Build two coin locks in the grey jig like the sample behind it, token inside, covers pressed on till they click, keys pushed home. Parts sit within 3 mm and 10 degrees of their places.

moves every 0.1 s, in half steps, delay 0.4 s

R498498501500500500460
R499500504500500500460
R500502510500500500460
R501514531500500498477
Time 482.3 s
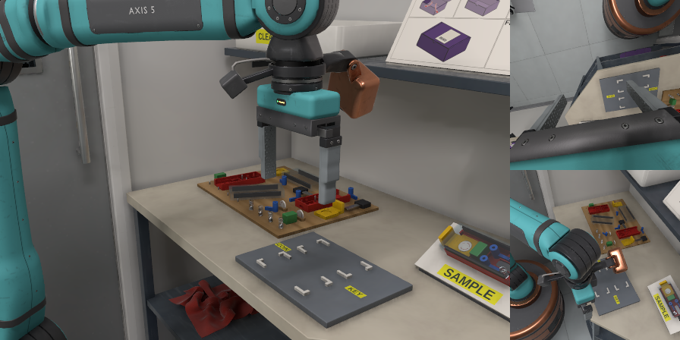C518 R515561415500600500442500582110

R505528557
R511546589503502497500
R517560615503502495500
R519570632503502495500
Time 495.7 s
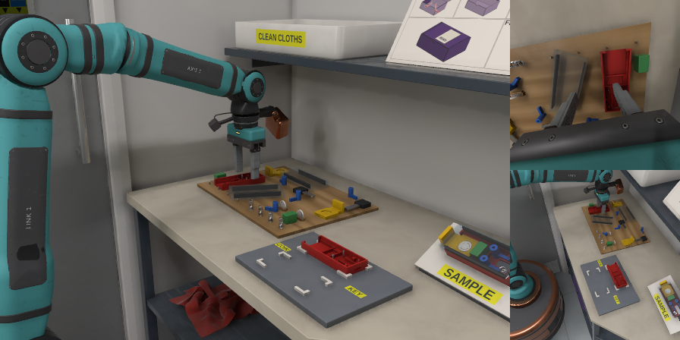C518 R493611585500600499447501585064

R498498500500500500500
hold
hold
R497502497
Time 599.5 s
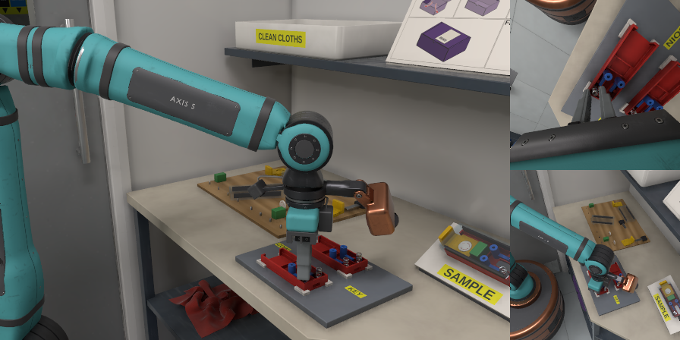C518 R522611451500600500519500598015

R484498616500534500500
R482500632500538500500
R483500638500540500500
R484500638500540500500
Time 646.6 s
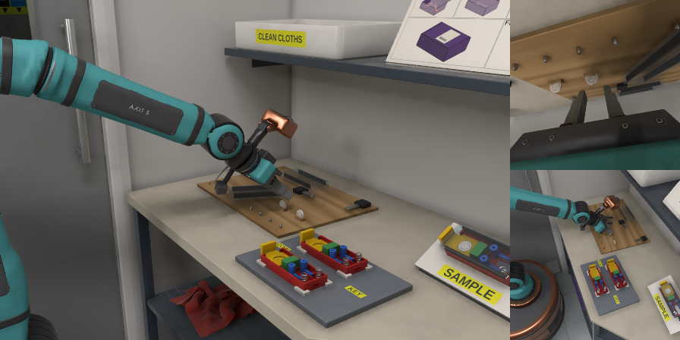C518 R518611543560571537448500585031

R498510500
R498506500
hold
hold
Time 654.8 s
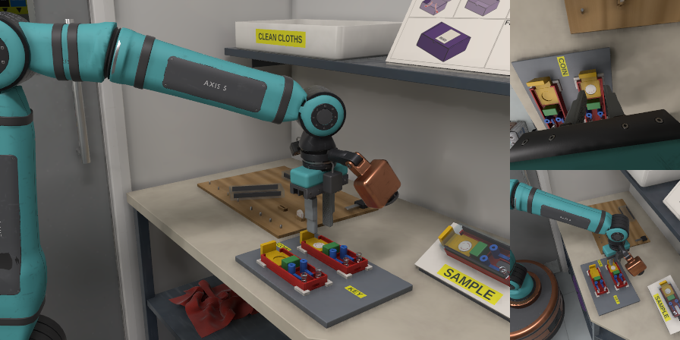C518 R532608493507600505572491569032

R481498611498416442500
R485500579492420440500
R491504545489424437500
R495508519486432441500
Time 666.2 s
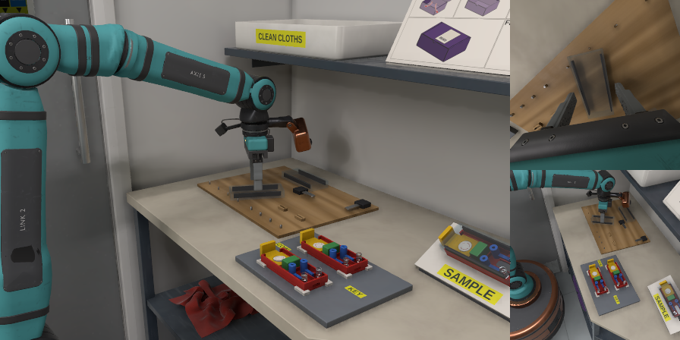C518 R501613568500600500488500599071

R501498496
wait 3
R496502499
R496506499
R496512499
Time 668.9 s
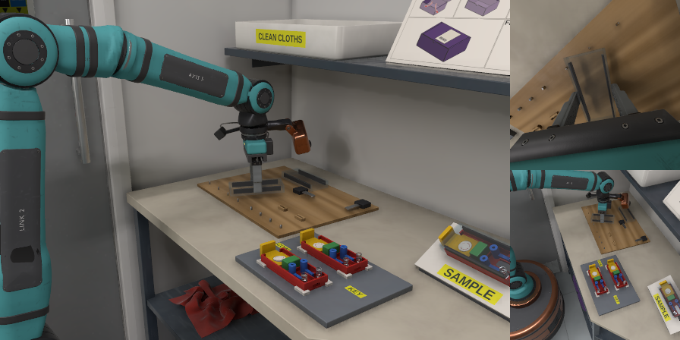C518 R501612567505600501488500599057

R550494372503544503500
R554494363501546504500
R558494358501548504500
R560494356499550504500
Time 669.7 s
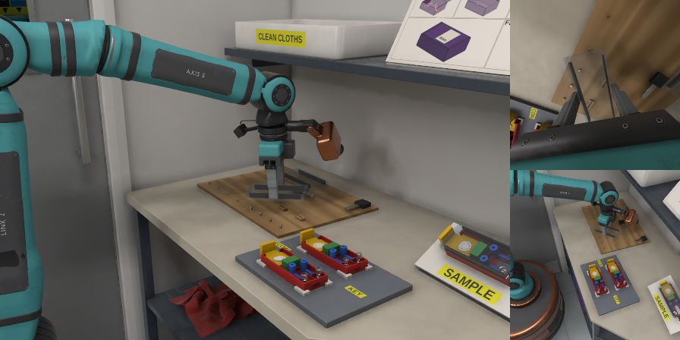C518 R516607530505600502532497595057

R558494358500548502500
R556496363499548504500
R551500377497542503500
R542502397497536503500
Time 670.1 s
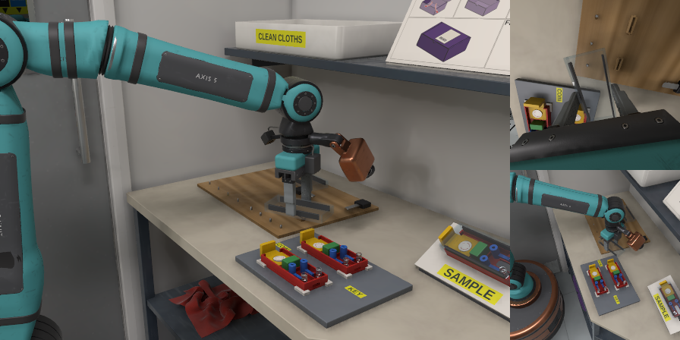C518 R527607505502600501560498580057

R525504430498524501500
R514502460498514500500
R504500484
hold
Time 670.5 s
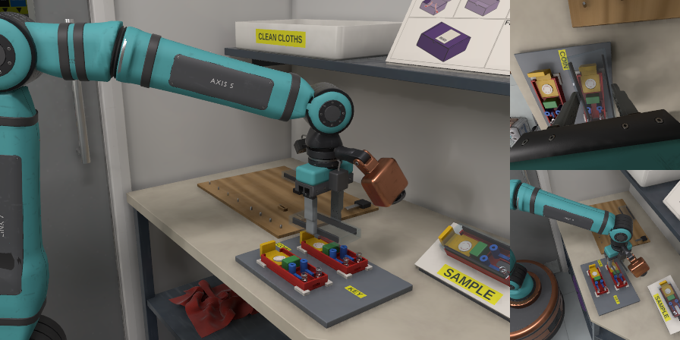C518 R536607482500600501580499561057

hold
hold
hold
hold
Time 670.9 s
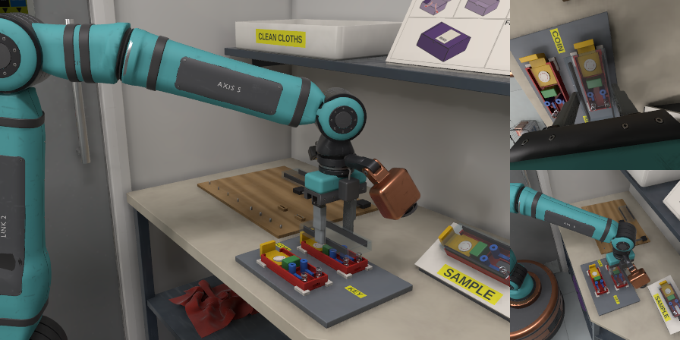C518 R538608477500600500583500555057

R497496503
hold
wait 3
R496502501
R496506501
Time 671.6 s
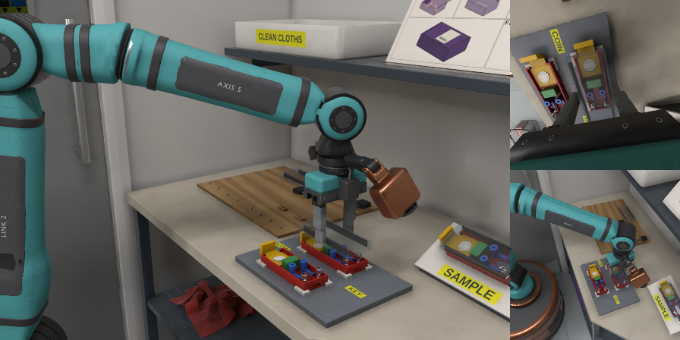C518 R538608477500600500583500556057

R496510501
R498510500
R498510500
R498508500
R498508501
R498508501
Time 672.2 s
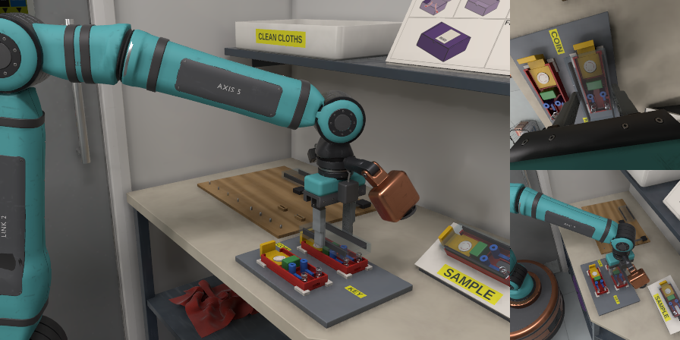C518 R538610477500600500583500556057

R498510501
R498510500
R496510499
R496510499
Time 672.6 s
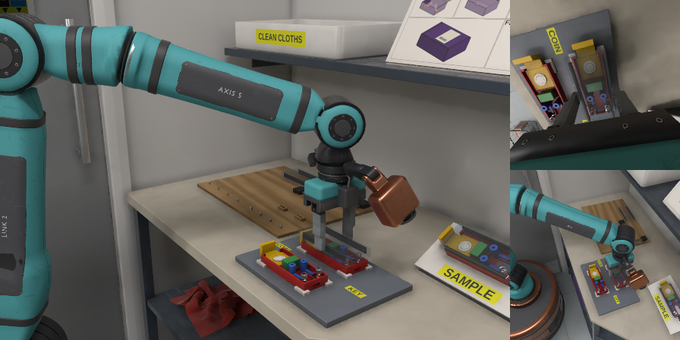C518 R538612477500600500583500556057

R498510501
R498514501
R498518501
R498520500
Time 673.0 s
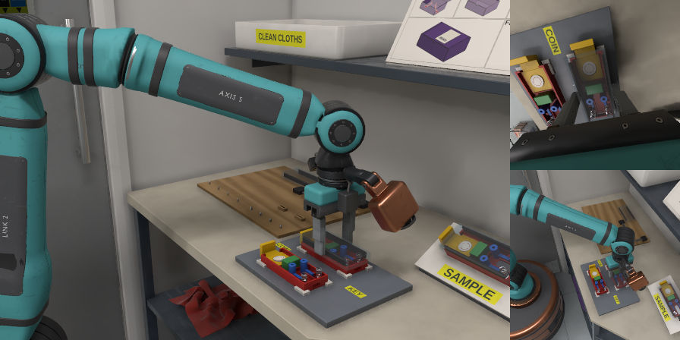C518 R538613477500600500583500556057

hold
hold
R498510500
R498500501500500500510
R498498501500500500509
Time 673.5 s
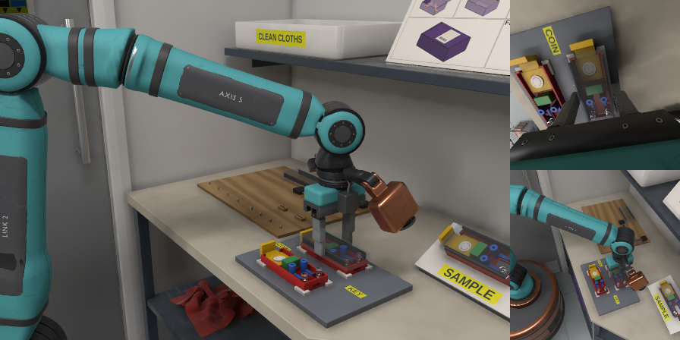C518 R538614477500600500583500556057

hold
R496494499
R496492499
R496486499503500497500
R498476500506500491500
R496460499513500482500
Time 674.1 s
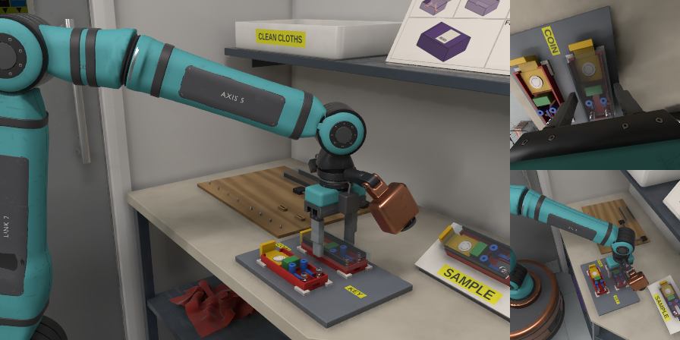C518 R538614477500600500583500556066

R490450500514502477500
R472460495
R452480492503500495463
R425498486496500507500
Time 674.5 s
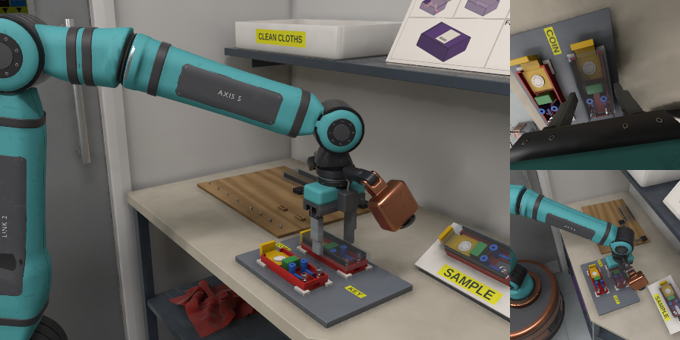C518 R538612477503600502583496556066

R404502480490500514500
R398502479490500516500
R408502481490500514500
R435502486493500511500
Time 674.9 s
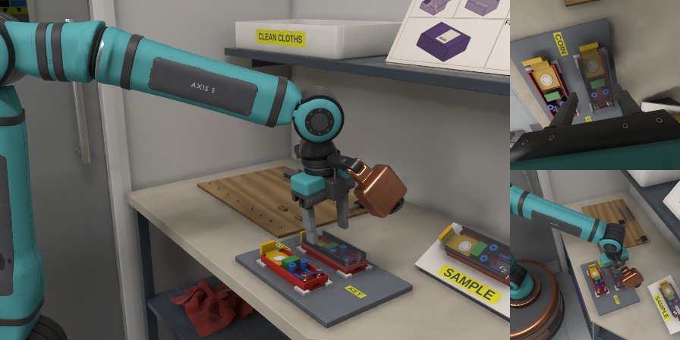C518 R532606476511599507583487555043

R461500492494498507500
hold
hold
hold
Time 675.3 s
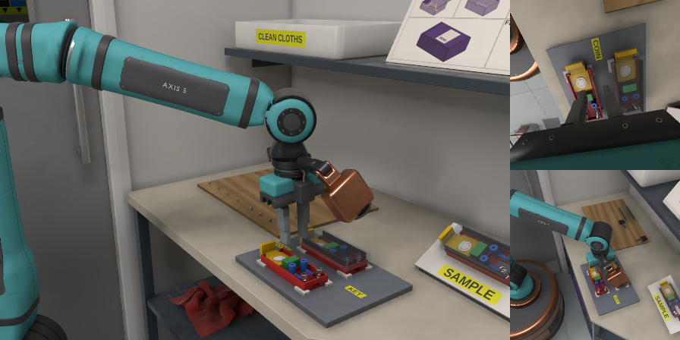C518 R516607473502600502584497555029

R498498500500500500470
hold
hold
hold
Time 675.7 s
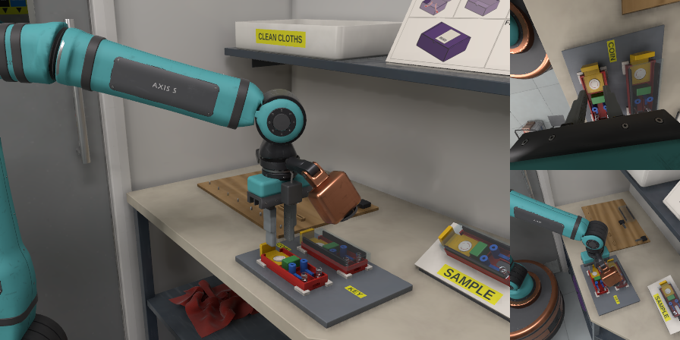C518 R513607472500600500583500556029

hold
R498504500
R498510500
R498514500
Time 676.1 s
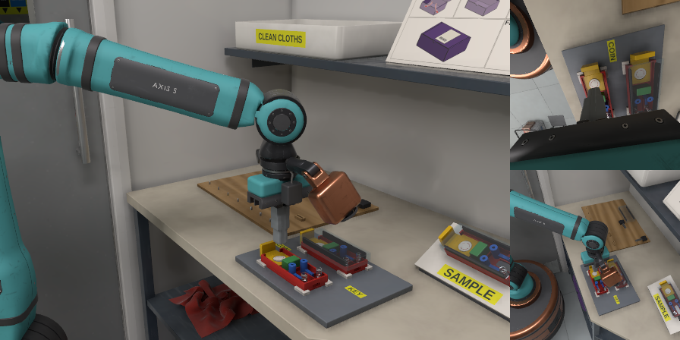C518 R513607472500600500583500556000

R498516500
R498516500
R498516500
R498516501
R498516501
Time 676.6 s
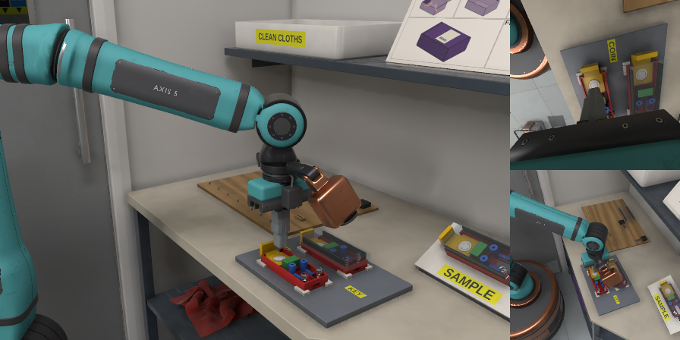C518 R513610472500600500583500556000

R498516501
R498516500
hold
R498504500
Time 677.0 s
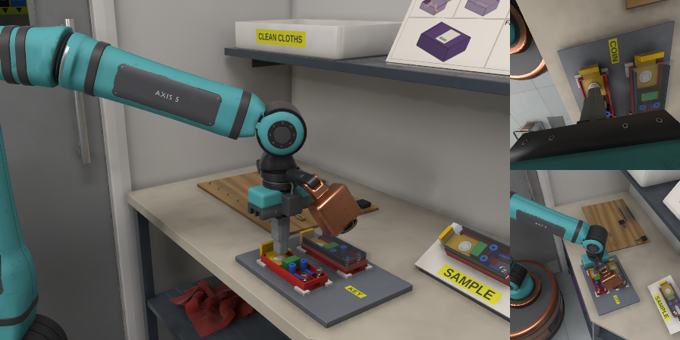C518 R513613472500600500583500556000

R495502503
R495502505
hold
R497498503
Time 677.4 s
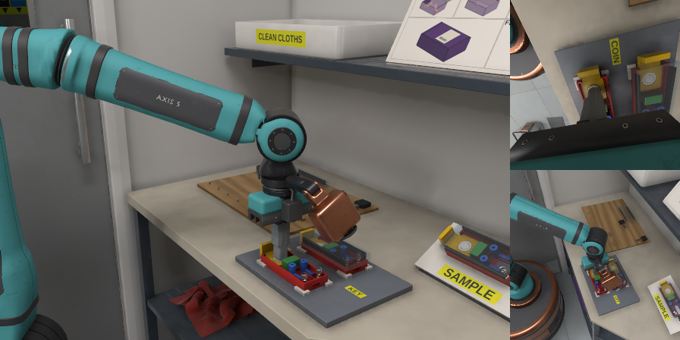C518 R513615472500600500583500556000

R498488501
R498478501
R498458500
R498446500
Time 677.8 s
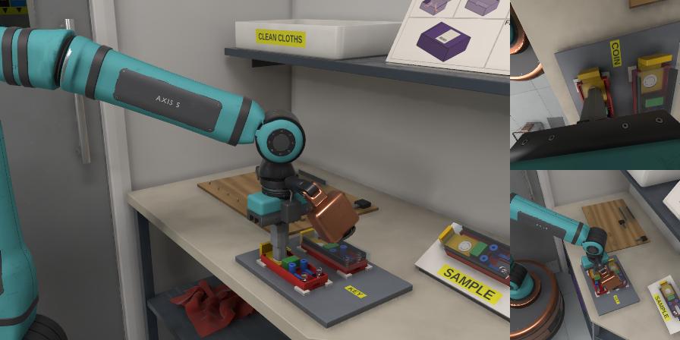C518 R512616473500600500583500556000

R498454500
hold
hold
hold
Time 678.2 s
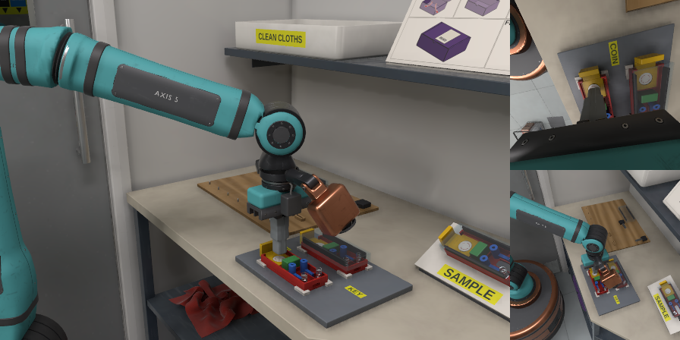C518 R512610473500600500583500556000

R498498508500500498540
R500498518500500498540
R505498547503500497540
R512498575506500493540
R518496610507502489525
